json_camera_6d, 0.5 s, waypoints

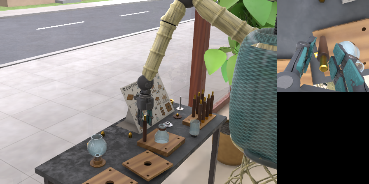R 35 165 1712, -1 93 37, 91 -14 38, 39. Base. Camera 919, 1 -93 -36
{"arm": {"position": [0.035, 0.165, 1.712], "rotation": [-0.411, -0.336, 0.848, 0.912, -0.145, 0.384], "gripper": 0.039}, "base": [0.000, 0.000, 0.000]}

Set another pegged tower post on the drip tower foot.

{"arm": {"position": [0.065, 0.094, 1.691], "rotation": [-0.376, -0.339, 0.863, 0.927, -0.131, 0.352], "gripper": 0.039}, "base": [0.000, 0.000, 0.000]}
